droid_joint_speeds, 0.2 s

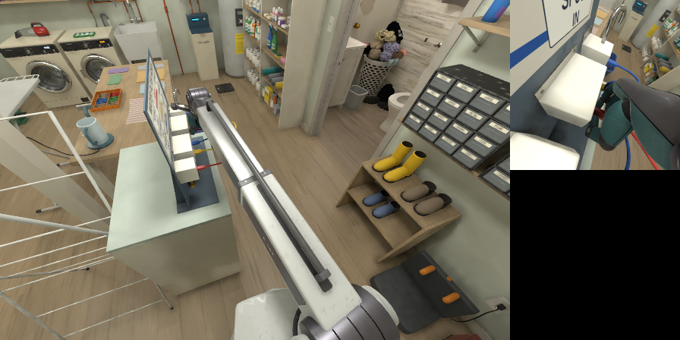R joints -29 97 301 5 -69 23, 780 465 1096, -24 22 -94, 96 21 -20, 0, tips 16 34 105, 18 63 105, 7 33 80, -8 29 72, -18 31 64. Torso joints 704. Base. Head 0 49. Camera 34 172 1682, 66 0 -75, 0 -100 0

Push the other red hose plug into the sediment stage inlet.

[0.01, 0.00, 0.001, 0.02, 0.00, -0.03, 0.96, 0.003, -0.006, -0.002, 0.000, 0.005, 0.001, 0.000, 0.000, 0.000, 0.001, 0.002, 0.006, 0.000, -0.003, -0.008, 0.000, 0.000, 0.000, 0.00, 0.00, 0.00]
